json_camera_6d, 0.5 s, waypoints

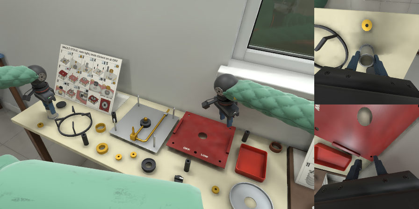R 306 72 896, 23 69 68, -35 -60 72, 40. L -551 27 1036, -1 78 63, -80 -38 45, 40. Base. Camera 731, 2 -78 -63
{"right": {"position": [0.306, 0.072, 0.896], "rotation": [-0.908, 0.405, -0.104, -0.348, -0.596, 0.724], "gripper": 0.040}, "left": {"position": [-0.551, 0.027, 1.036], "rotation": [-0.594, 0.500, -0.630, -0.804, -0.384, 0.454], "gripper": 0.040}, "base": [0.000, 0.000, 0.000]}

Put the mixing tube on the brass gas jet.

{"right": {"position": [0.412, 0.094, 0.889], "rotation": [-0.771, 0.599, -0.214, -0.581, -0.525, 0.622], "gripper": 0.040}, "left": {"position": [-0.551, 0.028, 1.037], "rotation": [-0.594, 0.499, -0.630, -0.804, -0.384, 0.454], "gripper": 0.036}, "base": [0.000, 0.000, 0.000]}
